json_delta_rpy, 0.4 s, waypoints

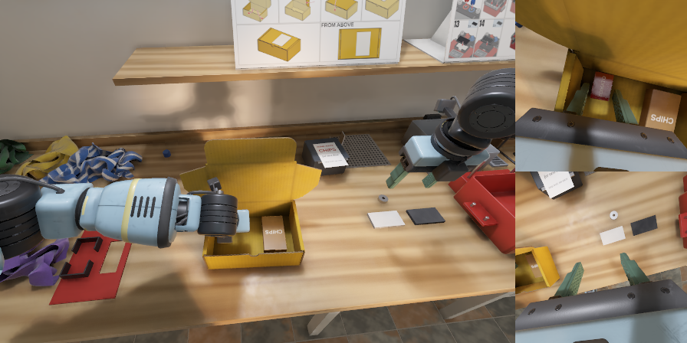R 488 -321 211, 21 -1 -98, 1 -100 1, 67. L 493 77 27, 44 3 -90, 6 -100 0, 43. Base. Head 0 46. Camera 166 0 571, 70 0 -71, 0 -100 0

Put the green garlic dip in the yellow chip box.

{"right": {"position": {"x": 0.2, "y": 0.0, "z": 0.0}, "rotation": {"roll": -0.1, "pitch": -0.2, "yaw": -0.1}}, "left": {"position": {"x": 1.3, "y": 1.0, "z": 43.1}, "rotation": {"roll": 0.1, "pitch": 0.1, "yaw": -0.5}}, "base": {"forward": -0.3, "left": 0.3, "turn_left": 0.0}}
